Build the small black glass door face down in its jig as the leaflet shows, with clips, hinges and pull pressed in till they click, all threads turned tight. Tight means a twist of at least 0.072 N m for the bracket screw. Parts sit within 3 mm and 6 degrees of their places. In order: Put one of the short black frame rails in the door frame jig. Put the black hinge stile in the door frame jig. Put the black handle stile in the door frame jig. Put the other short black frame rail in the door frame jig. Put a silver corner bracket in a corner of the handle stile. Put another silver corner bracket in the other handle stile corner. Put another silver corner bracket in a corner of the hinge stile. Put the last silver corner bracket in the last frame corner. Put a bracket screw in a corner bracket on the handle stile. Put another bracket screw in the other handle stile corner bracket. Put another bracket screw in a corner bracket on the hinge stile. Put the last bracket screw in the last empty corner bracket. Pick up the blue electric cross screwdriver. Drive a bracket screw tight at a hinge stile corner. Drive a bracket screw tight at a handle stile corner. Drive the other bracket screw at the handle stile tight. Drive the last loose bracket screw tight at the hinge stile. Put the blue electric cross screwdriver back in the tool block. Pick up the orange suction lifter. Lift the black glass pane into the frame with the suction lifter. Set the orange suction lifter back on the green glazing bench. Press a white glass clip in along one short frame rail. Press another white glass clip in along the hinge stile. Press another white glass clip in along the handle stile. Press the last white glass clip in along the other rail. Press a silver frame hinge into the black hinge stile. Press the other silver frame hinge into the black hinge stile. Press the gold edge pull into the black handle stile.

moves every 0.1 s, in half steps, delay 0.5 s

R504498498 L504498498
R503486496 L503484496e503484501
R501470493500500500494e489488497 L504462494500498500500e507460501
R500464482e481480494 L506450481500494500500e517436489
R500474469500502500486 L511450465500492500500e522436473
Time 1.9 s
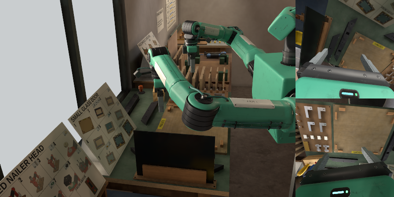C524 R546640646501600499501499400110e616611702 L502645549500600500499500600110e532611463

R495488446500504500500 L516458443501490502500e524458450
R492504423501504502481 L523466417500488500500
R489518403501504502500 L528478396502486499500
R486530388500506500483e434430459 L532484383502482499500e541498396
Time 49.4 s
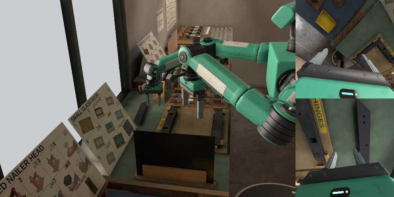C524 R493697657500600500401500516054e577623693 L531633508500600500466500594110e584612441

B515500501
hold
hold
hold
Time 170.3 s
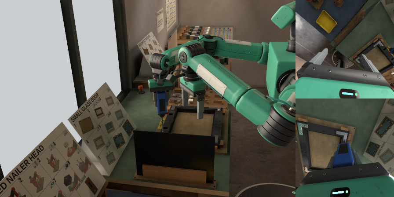C524 R503663585500600500401500487042e568609652 L531633507501600500466500594110e586612440

R504500502
hold
hold
hold
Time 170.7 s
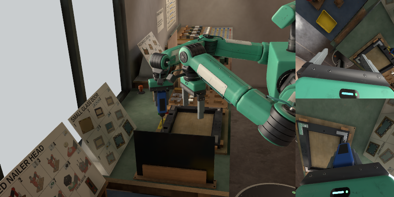C524 R503663585500600500401500487042e568609652 L531633507501600500466500594110e586612440

R506478500
R511460498500502500500
R527454492500504500500
R546460486500506500500
R570470476500508500500
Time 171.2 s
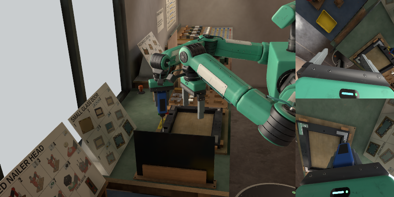C524 R503663585500600501401500487042e568609652 L531633507501600500466500594110e586612440

R590480466500510500500
R606486460500510500500
R613492456500512500500
R618492455500512500500
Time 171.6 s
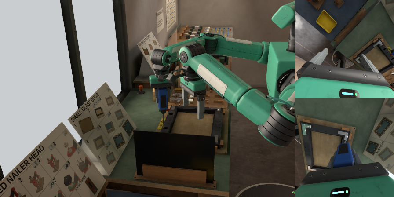C524 R507656583500600501401500489042e569604653 L531633507501600500466500594110e586612440

R616494456500512500500
R607498459500510500500e504480483
R593504463502510499500e503486482
R571514475500508497500e500496482
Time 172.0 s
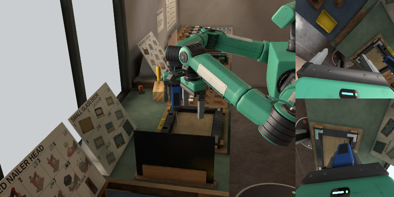C524 R526653576500600501400500496042e571600657 L531633507501600500466500594110e586612440

R549524483499506498500
R527528492
R513528497500502500500
R504516499
